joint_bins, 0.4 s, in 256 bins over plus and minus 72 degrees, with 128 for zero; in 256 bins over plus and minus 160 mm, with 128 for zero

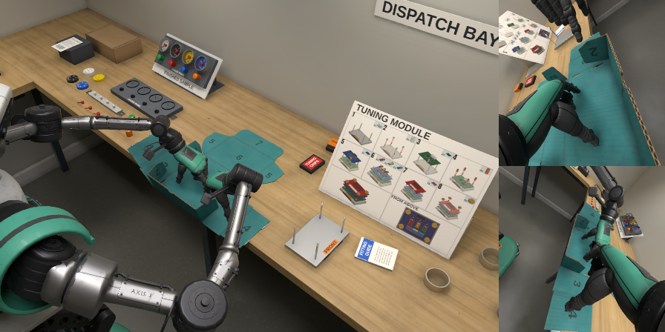R joints 58 55 -52 95 101 -71 -50, 490 -178 976, 2 6 -100, 18 98 7, 70, tips 15 -12 123, 16 103 125, 6 44 74, -10 40 66, -22 39 59. L joints 72 25 -78 74 88 -53 -30, 548 -8 893, 0 0 -100, -32 95 0, 71, tips 16 12 123, 16 -104 124, 6 -43 74, -10 -41 66, -22 -39 60. Torso joints 298. Base. Camera -51 -802 1886, 54 50 -68, 68 -73 0

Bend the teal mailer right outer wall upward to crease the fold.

95 175 131 170 114 187 175 185 128 128 128 128 128 128 128 128 128 128 128 128 128 128 128 128 128 128 127 128 128 127 147 128 127 129 128 128 128 128 128 128 128 128 128 128 128 128 128 128 128 128
